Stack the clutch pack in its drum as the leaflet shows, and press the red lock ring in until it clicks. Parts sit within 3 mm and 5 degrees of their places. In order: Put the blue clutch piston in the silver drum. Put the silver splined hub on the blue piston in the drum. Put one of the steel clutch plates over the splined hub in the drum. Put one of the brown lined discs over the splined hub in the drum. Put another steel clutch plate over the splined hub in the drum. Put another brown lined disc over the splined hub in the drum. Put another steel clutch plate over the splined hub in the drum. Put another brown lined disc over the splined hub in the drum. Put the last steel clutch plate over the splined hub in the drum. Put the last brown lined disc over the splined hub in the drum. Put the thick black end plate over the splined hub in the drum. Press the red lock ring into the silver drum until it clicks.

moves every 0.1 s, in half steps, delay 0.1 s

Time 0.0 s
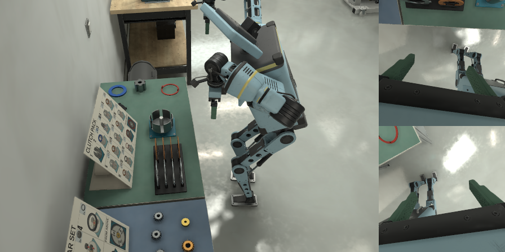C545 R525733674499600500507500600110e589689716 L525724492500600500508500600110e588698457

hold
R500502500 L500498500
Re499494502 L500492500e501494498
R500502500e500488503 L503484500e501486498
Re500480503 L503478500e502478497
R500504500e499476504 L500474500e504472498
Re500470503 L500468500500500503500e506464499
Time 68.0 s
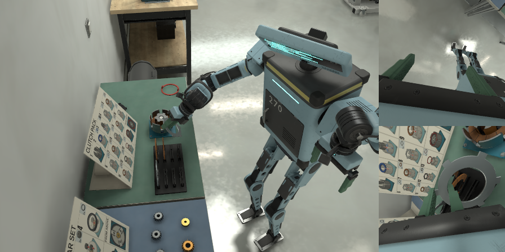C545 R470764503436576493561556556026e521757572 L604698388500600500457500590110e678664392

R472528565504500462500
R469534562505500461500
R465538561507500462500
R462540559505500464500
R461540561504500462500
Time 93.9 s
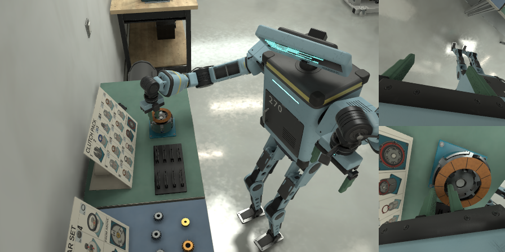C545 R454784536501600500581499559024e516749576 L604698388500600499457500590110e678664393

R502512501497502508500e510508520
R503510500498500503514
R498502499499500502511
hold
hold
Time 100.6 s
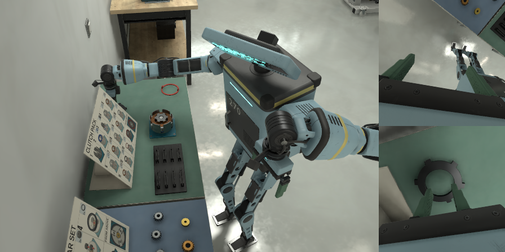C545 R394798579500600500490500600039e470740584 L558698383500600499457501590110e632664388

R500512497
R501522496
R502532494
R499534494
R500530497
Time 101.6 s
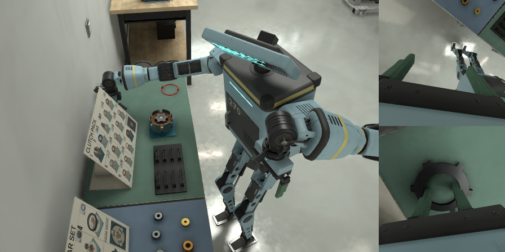C545 R394807578500600500491500600050e470743581 L558698383500600499457500590110e632664388

hold
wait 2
R500494500
R503480500
R507464501
R524456498500498500500
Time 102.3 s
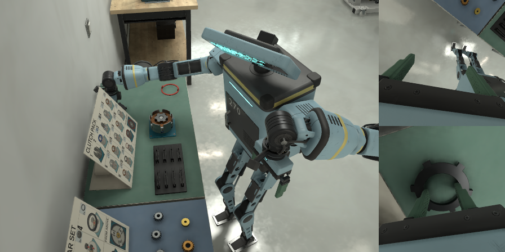C545 R394806577500600500491500600054e471743582 L558698383500600499457501590110e632664388

R542454498500496500500
R556450496500494500500e535506575
R569442496500492497500
R579438496500490497500
R583440494500490497500
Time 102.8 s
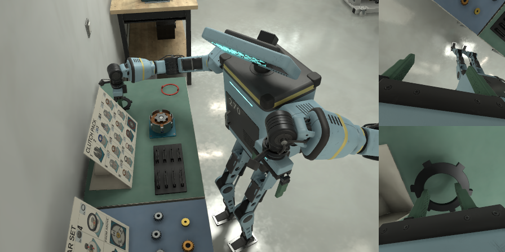C545 R405792577499600501486499599054e479744600 L558697384500600499457500590110e632664388

R583442488498490499500
R580450481498490499500
R578460475500490497500e528466549
R578472465500490497500e522466540
R577482456500490497500
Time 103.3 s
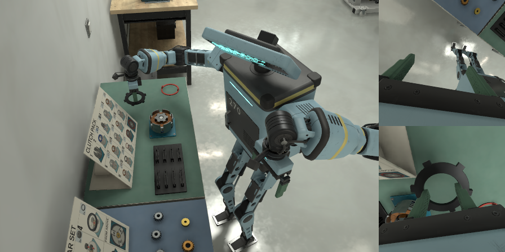C545 R427779573500600501477499597054e489739616 L558698383500600499457500590110e632664388

R573492448498490499500
R571502441498490499500
R570512433500490497500
R570518426500490497500e489516481
R569522424500490500500e484516478
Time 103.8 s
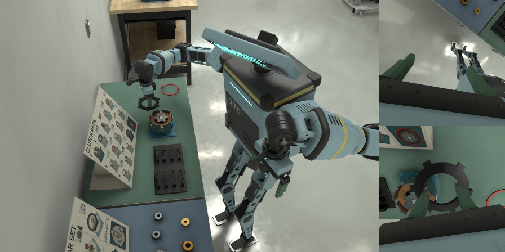C545 R446778559500600501468499595054e491739618 L558698383500600499457501590110e632664388

R562518429500492500500e484522472
R551516444498492499500e484516475
R532506462e487502485
R518506484e493498492
hold
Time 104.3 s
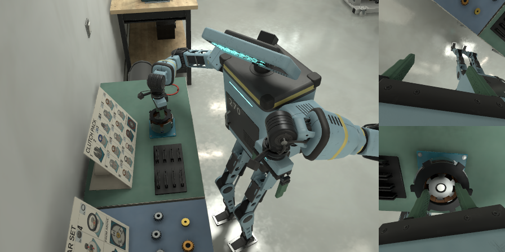C545 R461783542500600501461499592054e487743613 L558698383500600499457501590110e632664388

hold
hold
hold
hold
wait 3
R499500502502498501500
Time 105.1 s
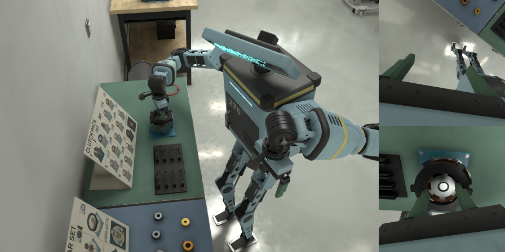C545 R462783542501600500461500592054e487743612 L558698383500600499457501590110e632664388

R498504503
R498508503502498501500
R499508504
R500504503
R500502500500500500490
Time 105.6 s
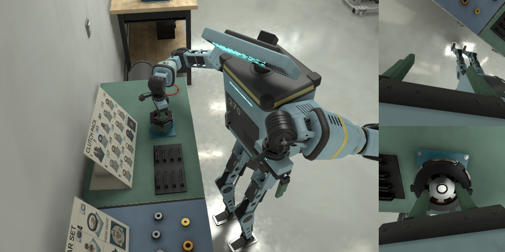C545 R461785543500600502460498592054e488743613 L558698383500600499457501590110e632664388

hold
R501502498
hold
hold
hold
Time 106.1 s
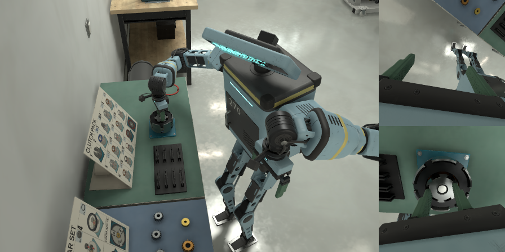C545 R461786542500600502460498592044e488743613 L558698383500600499457500590110e632664388

R502494520500494500540
R507486541500488500540
R510478566498480499540
R512476585498474499540
R512480595498472499536
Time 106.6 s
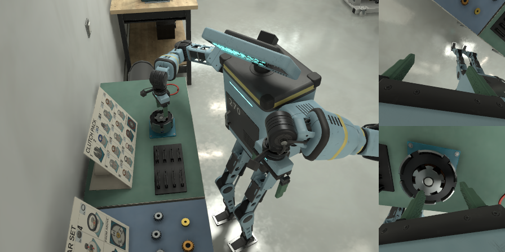C545 R462783550500600501452499588074e492736620 L558698383500600500457500590110e632664388

R512490595498472499500
R510502594500472500500
R510514594500472500500
R508522597498472499500
R505524598498472499500e548420507
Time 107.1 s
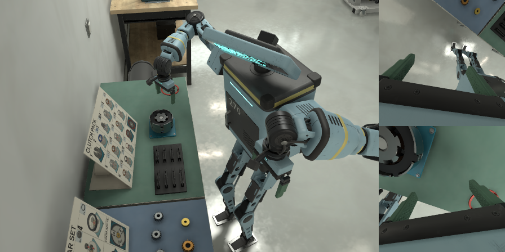C545 R465783578500600501429499570110e508704635 L558698383500600500457500590110e632664388

R506526596499470502500e543442503
R508526595499470502500
R509524596500472500500
R508524597500472500500
R506526596500470500500
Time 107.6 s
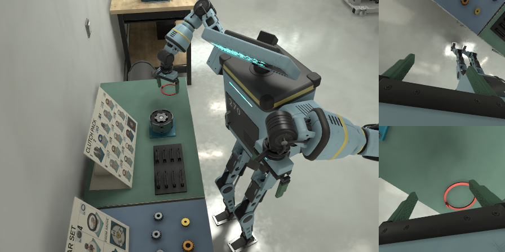C545 R467790605500600500412500548110e519688636 L558698383500600499457500590110e632664388

R507526592500472500500
R506520573500478500500
R504514551500484500500
R502506527
R501502508500496500500
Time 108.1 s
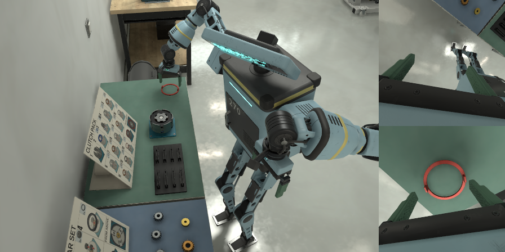C545 R469795624500600500404500529110e523686636 L558698383500600499457500590110e632664388

hold
hold
R496512499502496501500
R493524499502492501500
R493530499503492500500
